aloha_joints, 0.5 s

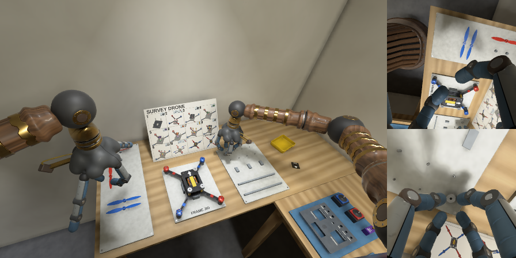R joints 50 75 -100 92 74 -81 -25, 705 -286 59, -1 0 -100, 34 94 0, 31, tips 0 -26 179, 26 0 179, 0 25 179, -26 0 179. L joints 70 93 -83 134 97 -93 -58, 495 292 320, 0 0 -100, 54 84 0, 23, tips 0 22 163, 146 0 157, 0 -21 163, -147 0 157. Torso joints 430. Base. Camera 116 170 852, 68 -28 -68, -33 -94 6
[1.215, 1.628, -1.450, 2.333, 1.692, -1.621, -1.018, 0.12, 0.000, 0.022, 0.163, 0.146, 0.000, 0.157, 0.000, -0.021, 0.163, -0.147, 0.000, 0.157, 0.876, 1.301, -1.753, 1.611, 1.292, -1.406, -0.436, 0.16, 0.000, -0.026, 0.179, 0.026, 0.000, 0.179, 0.000, 0.025, 0.179, -0.026, 0.000, 0.179, 0.430, 0.000, 0.000, 0.000]

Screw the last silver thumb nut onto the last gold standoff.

[1.214, 1.629, -1.449, 2.332, 1.693, -1.621, -1.018, 0.12, 0.000, 0.023, 0.163, 0.146, -0.001, 0.158, 0.000, -0.021, 0.163, -0.146, 0.000, 0.158, 0.868, 1.285, -1.783, 1.584, 1.274, -1.368, -0.447, 0.16, 0.000, -0.026, 0.179, 0.025, 0.000, 0.179, 0.000, 0.025, 0.178, -0.026, 0.000, 0.179, 0.429, 0.000, 0.000, 0.000]
